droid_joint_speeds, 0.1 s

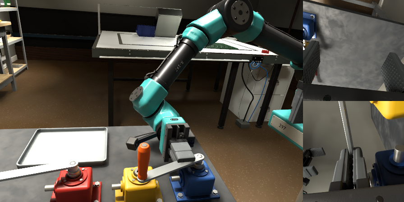R joints -7 67 73 82 70 134, 682 96 890, 1 100 0, -1 0 -100, 5. L joints -10 22 108 -24 56 24, 564 262 1052, 0 0 -100, 0 100 0, 94. Camera 848 425 1176, -23 -89 -40, -97 21 7

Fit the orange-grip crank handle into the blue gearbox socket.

[0.00, 0.00, 0.00, 0.00, 0.00, 0.00, 0.84, 0.00, 0.00, 0.00, 0.00, 0.00, 0.00, 0.00]
